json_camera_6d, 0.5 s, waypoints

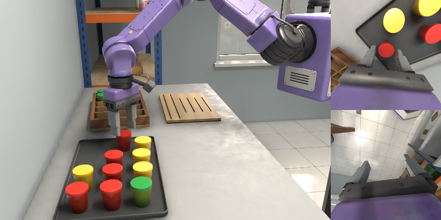R 710 -414 1468, 1 94 35, -84 19 -50, 94. L -120 50 888, 1 94 34, -58 28 -77, 56. Base. Camera 425, -1 -94 -35
{"right": {"position": [0.710, -0.414, 1.468], "rotation": [0.535, 0.288, -0.794, -0.845, 0.190, -0.500], "gripper": 0.094}, "left": {"position": [-0.120, 0.050, 0.888], "rotation": [0.816, 0.192, -0.545, -0.578, 0.284, -0.765], "gripper": 0.056}, "base": [0.000, 0.000, 0.000]}

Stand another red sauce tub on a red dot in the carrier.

{"right": {"position": [0.710, -0.414, 1.468], "rotation": [0.535, 0.288, -0.794, -0.845, 0.190, -0.500], "gripper": 0.094}, "left": {"position": [-0.120, 0.068, 0.894], "rotation": [0.816, 0.193, -0.544, -0.577, 0.283, -0.766], "gripper": 0.056}, "base": [0.000, 0.000, 0.000]}
